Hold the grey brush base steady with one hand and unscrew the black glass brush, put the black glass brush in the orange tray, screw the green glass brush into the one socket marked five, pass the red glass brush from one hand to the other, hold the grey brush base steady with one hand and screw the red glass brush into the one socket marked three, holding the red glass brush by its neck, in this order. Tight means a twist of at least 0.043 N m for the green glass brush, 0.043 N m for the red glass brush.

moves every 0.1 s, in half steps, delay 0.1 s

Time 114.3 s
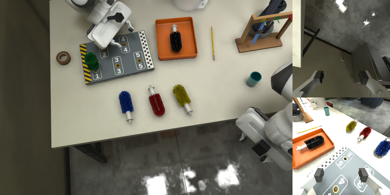C568 R470721402571552452444501417070e494601471 L576713288466591476567505426070e654590345

R447520492501560502500
R447520492501558502500
R448524494501558502500
R447526492501558502500
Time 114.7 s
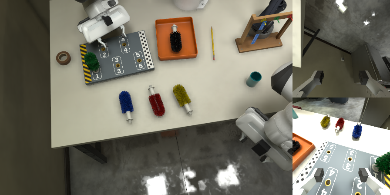C568 R457726400542553426413501450070e494601473 L576713288466591476567505426070e654590345

R447526492501560502500
R447526492501560502500
R448526494501558502500e475518505
R455526496501550502500
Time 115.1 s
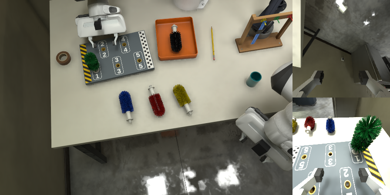C568 R445731399505553416400500494070e491603474 L576713288466591476567505426070e654590345

R466520497500540500500
R482510497500522500500
hold
hold
